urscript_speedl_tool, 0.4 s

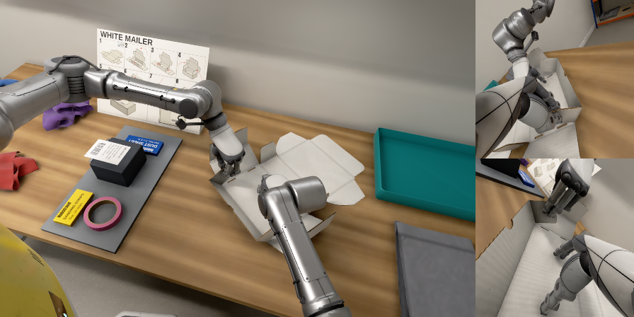R 116 737 460, 1 100 2, -33 -1 94, 100, tips 9 -6 134, 25 109 136, 4 112 134, -11 44 66. L -15 683 542, -1 100 3, -68 -3 73, 0, tips 17 -43 133, 25 -54 135, 8 -58 136, -11 -46 60. Base. Camera 754, 2 76 65, 100 -3 0

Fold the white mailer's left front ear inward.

speedl(in_tool([-0.001, 0.000, 0.001, 0.00, 0.00, 0.00]), a=5) # right
rq_move(48) # right
set_thumb([0.000, -0.007, -0.003]) # right
set_index([0.000, 0.003, -0.003]) # right
set_middle([-0.002, 0.004, -0.002]) # right
set_ring([0.000, 0.003, -0.009]) # right
speedl(in_tool([-0.052, -0.008, 0.033, 0.02, 0.17, 0.01]), a=5) # left
rq_move(255) # left
set_thumb([0.000, 0.001, 0.002]) # left
set_index([-0.001, -0.003, 0.002]) # left
set_middle([0.000, 0.000, 0.000]) # left
set_ring([0.000, 0.000, 0.000]) # left
set_base([0.000, 0.000, 0.000])
